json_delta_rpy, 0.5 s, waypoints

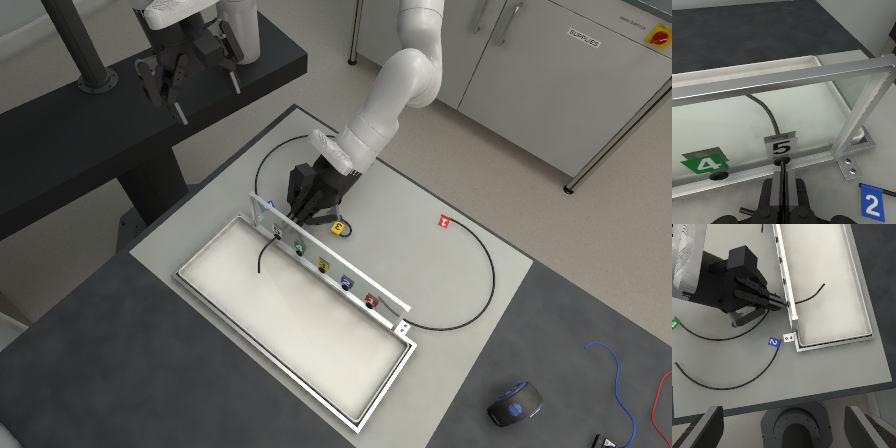R 420 46 232, 31 4 -95, 2 -100 -4, 85. L 576 81 42, -4 -74 -67, -100 5 0, 2. Camera 871 -154 711, -32 38 -87, 67 74 8

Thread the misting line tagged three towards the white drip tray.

{"right": {"position": {"x": 0.1, "y": 0.0, "z": 0.0}}, "left": {"position": {"x": -0.2, "y": -0.2, "z": -0.2}, "grip": 0.19}}
